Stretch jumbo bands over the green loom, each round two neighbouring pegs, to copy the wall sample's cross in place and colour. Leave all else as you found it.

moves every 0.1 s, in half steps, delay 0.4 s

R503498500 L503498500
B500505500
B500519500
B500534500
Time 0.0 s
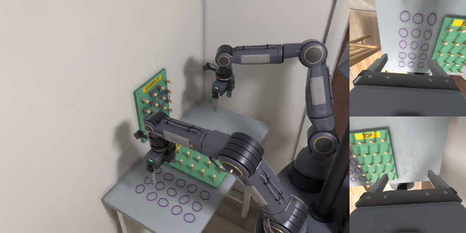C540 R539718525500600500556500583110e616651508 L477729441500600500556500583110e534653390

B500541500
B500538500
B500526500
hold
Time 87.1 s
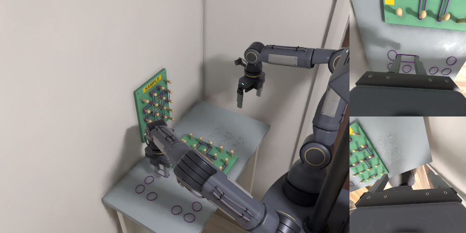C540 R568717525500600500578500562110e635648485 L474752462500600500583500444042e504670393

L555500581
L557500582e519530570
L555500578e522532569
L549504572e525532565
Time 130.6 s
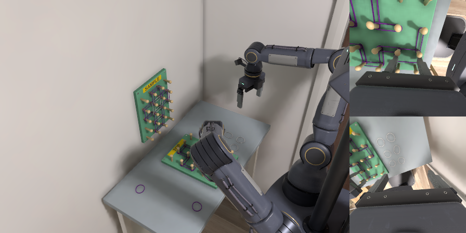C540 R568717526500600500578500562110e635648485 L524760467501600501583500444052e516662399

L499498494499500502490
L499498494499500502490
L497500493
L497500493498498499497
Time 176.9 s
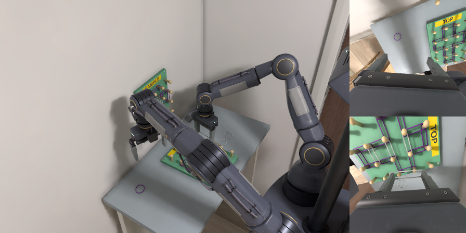C540 R518749505500600500429500570073e591663505 L465717456500600500584500554110e513662393

hold
hold
hold
hold
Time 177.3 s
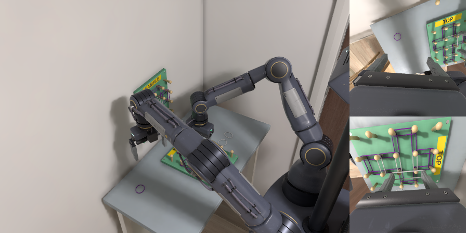C540 R513752496500600500418500557073e586665504 L465717456500600500584500554110e513662393

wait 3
R503510500
R504522501
R504530501
R505530503
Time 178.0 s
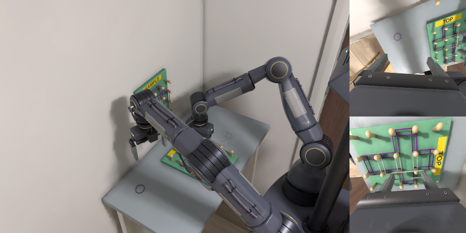C540 R513752496500600500417500556073e586665504 L465717455500600500584500554110e513662393

R511520513
R517506524
R518498523
R516498519
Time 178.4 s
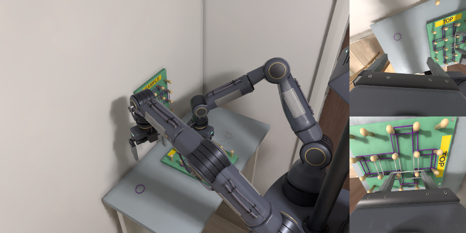C540 R513757497500600500417500556073e585666505 L465717455500600500584500554110e513662393

R511498515501500498490
R509500511501500498490
R507500510503500500490
hold
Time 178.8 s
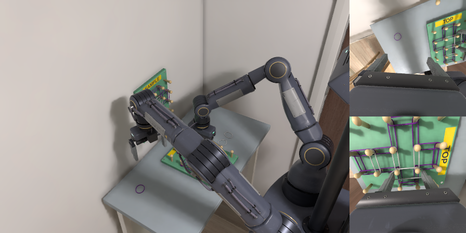C540 R515759500500600499417500556073e586666506 L465717455500600500584500554110e513662393

hold
R506498509501502498490
R506498509501502498490
R507500507503502500490
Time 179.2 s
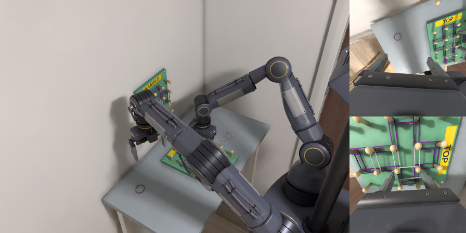C540 R516759500499600499417500555064e587666507 L465717455500600500584500554110e513662393

hold
R505498506502500497490
R505498506502500497490
R505500506503500500490
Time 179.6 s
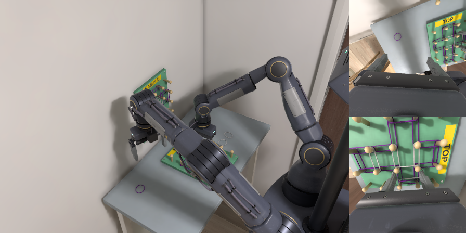C540 R516759501499600499417500556058e587666507 L465717455500600500584500554110e513662393

hold
R505498506501500498490
R505498506501500498490
R507500505501500498490
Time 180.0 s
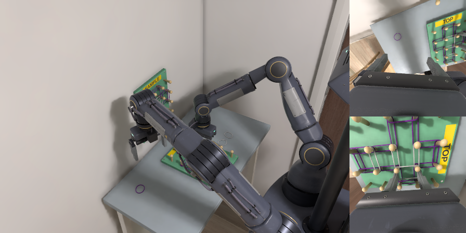C540 R516759501500600499417500556051e587666507 L465717455500600500584500554110e513662393

R507500505501500498490
R504498505501502498490
R504498505503502500490
hold
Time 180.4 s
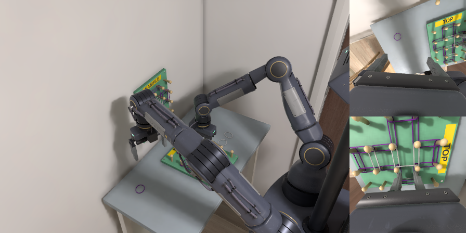C540 R516759501499600499417500556027e587666507 L465717455500600500584500554110e513662393

R504498501
R499498494
R495496487
R491494481
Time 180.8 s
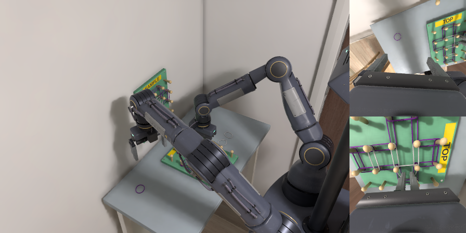C540 R516759501499600500417500556011e587666507 L465717455500600500584500554110e513662393

R488492479
R487492476
R486490475
R490476480
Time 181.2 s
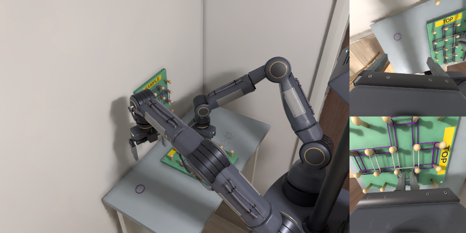C540 R515759499499600500417499556011e586666506 L465717455500600500584500554110e513662393

R495464487
R499470492
R500486497
hold
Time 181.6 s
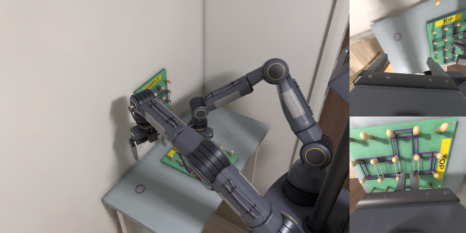C540 R512756495500600500417500556011e583666504 L465717456500600500584500554110e513662393

hold
hold
hold
R514492508500500500489
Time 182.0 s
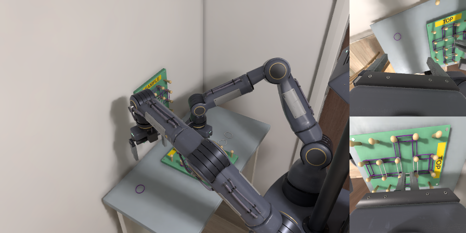C540 R511752494500600500417500556011e584665503 L465717455500600500584500554110e513662393

R529484521
R554486538
R573494552e567484520
R585502560
R586510562
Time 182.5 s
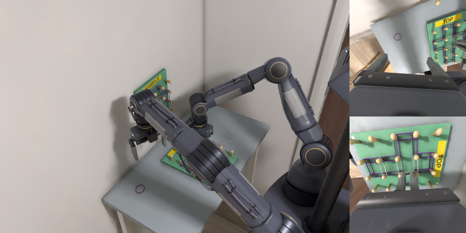C540 R513751495500600500417500556011e585664503 L465717455500600500584500554110e513662393

R578530556
R565550546
R537552527
R516542512
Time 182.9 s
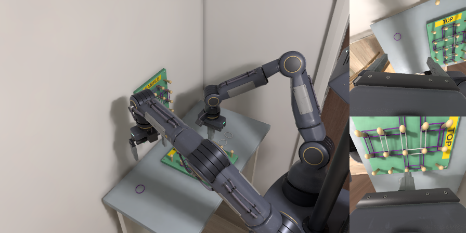C540 R528751506500600500417499556000e598661506 L466717456500600500584500554110e513662393

R506524502
hold
hold
hold
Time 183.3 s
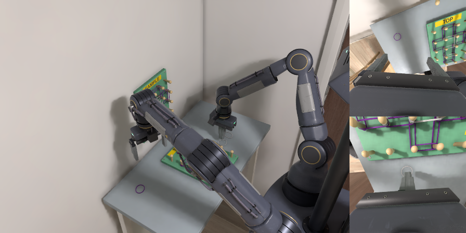C540 R539760515500600500417500556000e606660508 L466717456500600500584500554110e513662393

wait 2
R503512500
R506524502
R506524502
R503516500
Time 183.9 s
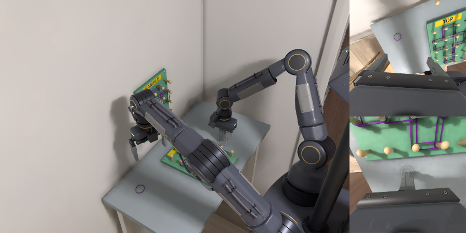C540 R540762515500600500417500556000e605661509 L466717456500600500584500554110e513662393

R501510498
R501506498500500500532
R501504498
hold
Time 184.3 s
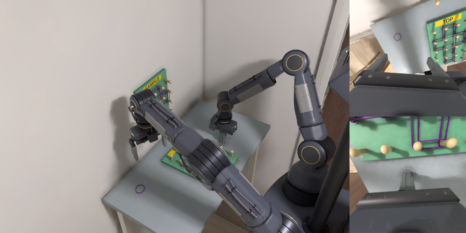C540 R540767515500600500417500556000e604662510 L466717456500600500584500554110e513662393

hold
hold
hold
hold
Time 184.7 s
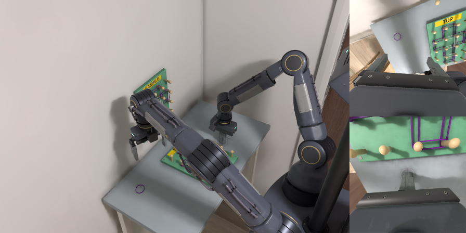C540 R540768515500600500417500556002e603662511 L466717455500600500584500554110e513662393

hold
R506500495
R506488495
R503468495
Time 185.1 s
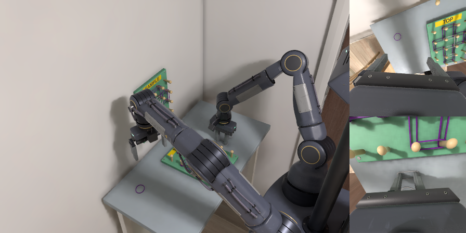C540 R540768516500600500418499557031e603663511 L465717456500600500584500554110e513662393

R493442493
R483424486500500500540
R466430468500500500540
R446446452500498500540
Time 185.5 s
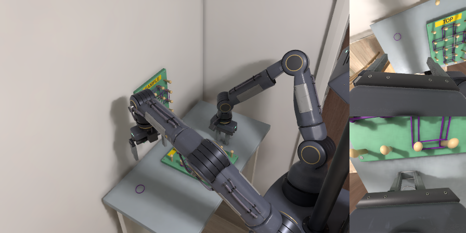C540 R541766515500600500418500557031e604662510 L466717456500600500584500554110e513662393

R431470441500500500540
R428486436500500500537
R428496436
R426498435
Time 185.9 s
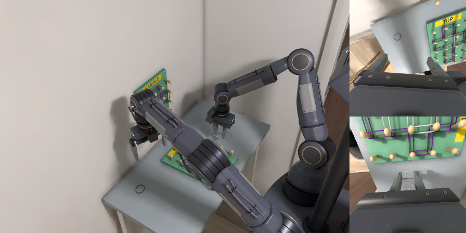C540 R535752510500600500417500556032e606659506 L466717456500600500584500554110e513662393

R429502437
R434504441
R453510456
R473516476
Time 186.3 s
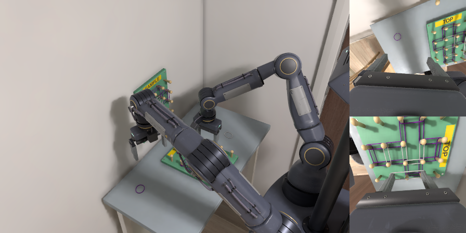C540 R519749497500600500417500556072e594661504 L465717456500600500584500554110e513662393

R488512489
hold
hold
hold
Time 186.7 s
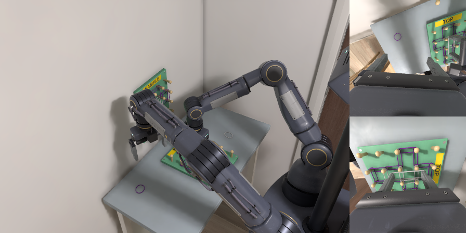C540 R507751486500600500417500556072e580666500 L465717455500600500584500554110e513662393

R503508500
R503520500
R503530502
R505532503
R512520514
